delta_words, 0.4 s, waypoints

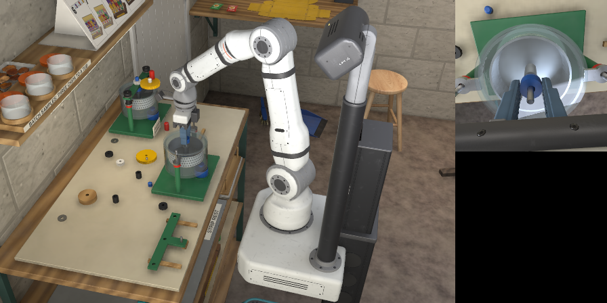R -127 989 1397, -2 100 1, 22 0 97, 27. Base. Camera 1166, 1 60 80, 100 -1 0

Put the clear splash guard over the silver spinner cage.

R down 9 close 10 B500500500
